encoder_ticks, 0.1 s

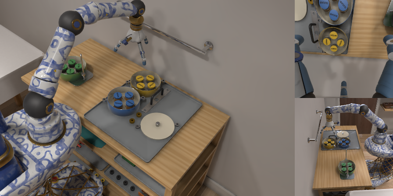R joints -16 42 -32 65 22 78 -80, 624 -15 228, 0 1 -100, 42 91 1, 142, tips 0 -102 133, 88 51 134, -88 51 134. Torso joints 464. Base. Camera -299 -773 1121, 57 41 -71, 63 -78 5
1872,2530,1681,2787,2301,2938,1143,142,0,-102,133,88,51,134,-88,51,134,464,0,0,2048

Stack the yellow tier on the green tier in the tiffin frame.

1941,2596,1681,2709,2327,2951,1186,142,0,-102,132,89,51,133,-89,51,133,464,0,0,2048
